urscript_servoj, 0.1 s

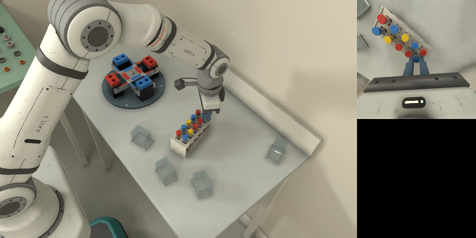R joints -2 36 97 0 46 27, 623 23 85, 1 0 -100, 42 91 0, 14. Torso joints 515. Base. Camera 230 -432 818, 33 52 -79, 85 -53 1
servoj([-0.0395, 0.6341, 1.6945, 0.0018, 0.8066, 0.4742])
rq_move(222)
set_torso([0.515])
set_base([0.000, 0.000, 0.0000])

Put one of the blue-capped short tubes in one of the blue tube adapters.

servoj([-0.0395, 0.6176, 1.6893, 0.0018, 0.8282, 0.4742])
rq_move(236)
